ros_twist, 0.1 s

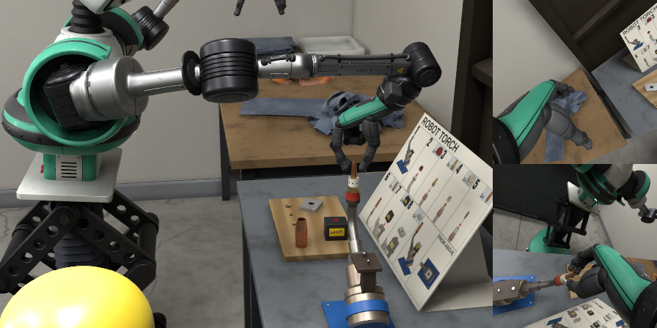R 538 -272 290, -1 -1 -100, -85 53 0, 15, tips 15 31 124, 24 62 125, 6 62 125, -10 40 66, -21 39 59. L 433 401 463, 0 0 -100, -100 0 0, 96, tips 15 12 123, 21 -106 124, 4 -106 125, -13 -107 122, -28 -104 102. Base. Camera 243 -1446 777, 7 92 -38, 100 -9 -2

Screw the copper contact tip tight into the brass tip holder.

right_twist: {linear: {x: 0.000, y: 0.000, z: 0.000}, angular: {x: 0.00, y: 0.00, z: 0.00}}
right_gripper: {position: 0.014}
right_thumb: {thumb_x: 0.000, thumb_y: 0.000, thumb_z: 0.000}
right_index: {index_x: 0.000, index_y: -0.010, index_z: 0.000}
right_middle: {middle_x: 0.000, middle_y: -0.009, middle_z: 0.000}
right_ring: {ring_x: 0.000, ring_y: 0.000, ring_z: 0.000}
right_little: {little_x: 0.000, little_y: 0.000, little_z: 0.000}
left_twist: {linear: {x: 0.000, y: 0.000, z: 0.000}, angular: {x: 0.00, y: 0.00, z: 0.00}}
left_gripper: {position: 0.096}
left_thumb: {thumb_x: 0.000, thumb_y: 0.000, thumb_z: 0.000}
left_index: {index_x: 0.000, index_y: 0.000, index_z: 0.000}
left_middle: {middle_x: 0.000, middle_y: 0.000, middle_z: 0.000}
left_ring: {ring_x: 0.000, ring_y: 0.000, ring_z: 0.000}
left_little: {little_x: 0.000, little_y: 0.000, little_z: 0.000}
cmd_vel: {linear: {x: 0.000, y: 0.000}, angular: {z: 0.00}}
